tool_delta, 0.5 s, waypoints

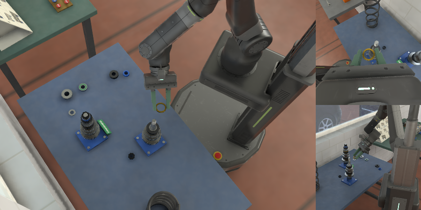R 97 1140 508, 10 71 -70, -99 0 -14, 38. Base. Camera 1397, 7 91 41, 100 -7 0

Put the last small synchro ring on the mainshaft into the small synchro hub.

R537529526500501500486 B500500500
